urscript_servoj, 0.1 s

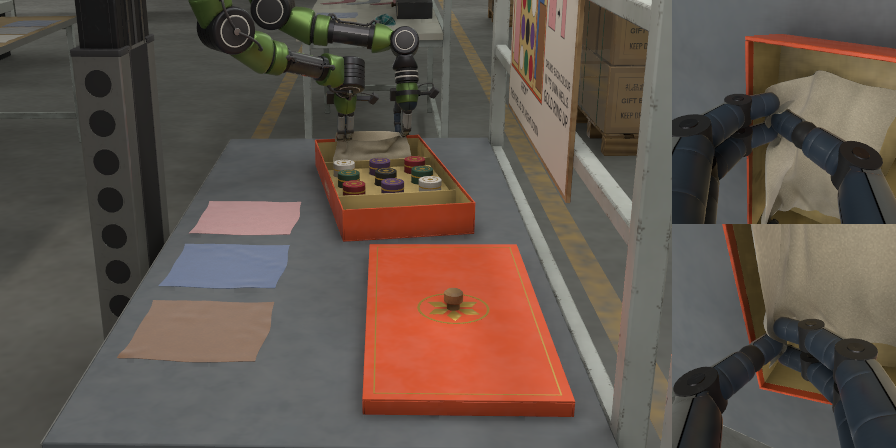R joints -38 15 58 66 -60 86, 402 202 890, -8 35 -93, 22 -91 -36, 0, tips 0 -9 145, 12 1 147, -12 1 146. L joints 1 16 65 19 -77 100, 556 240 891, -8 35 -93, 22 -91 -36, 0, tips 0 0 143, 12 -12 145, -12 -11 145. Torso joints 820. Base. Camera 672 -2089 1480, -12 93 -34, 99 12 -2
servoj([-0.6701, 0.2662, 1.0087, 1.1475, -1.0535, 1.5022]) # right
rq_move(255) # right
set_thumb([0.000, -0.009, 0.145]) # right
set_index([0.012, 0.001, 0.147]) # right
set_middle([-0.012, 0.001, 0.146]) # right
servoj([0.0106, 0.2876, 1.1368, 0.3319, -1.3520, 1.7397]) # left
rq_move(255) # left
set_thumb([0.000, 0.000, 0.143]) # left
set_index([0.012, -0.012, 0.145]) # left
set_middle([-0.012, -0.011, 0.145]) # left
set_torso([0.820])
set_base([0.000, 0.000, 0.0000])

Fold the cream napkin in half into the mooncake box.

servoj([-0.6717, 0.2908, 0.9245, 1.2295, -1.0335, 1.4116]) # right
set_thumb([0.000, 0.017, 0.130]) # right
set_index([0.012, -0.019, 0.135]) # right
set_middle([-0.012, -0.017, 0.136]) # right
servoj([0.0040, 0.3007, 1.0884, 0.2833, -1.3266, 1.7471]) # left
set_thumb([0.000, -0.019, 0.130]) # left
set_index([0.012, 0.004, 0.138]) # left
set_middle([-0.012, 0.004, 0.138]) # left
